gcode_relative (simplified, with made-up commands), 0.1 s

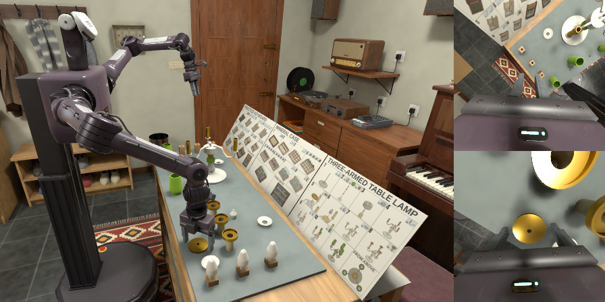R 478 -453 26, 0 0 -100, 83 -56 0, 90. L 528 361 370, 17 -11 -98, -53 -85 0, 23. Base. Camera 450 -1202 714, 15 90 -41, 99 -16 1

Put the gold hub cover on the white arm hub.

T1 G91 G1 X-0.4 Y0.1 Z0.5 A0.0 B0.0 C0.0 S50.3
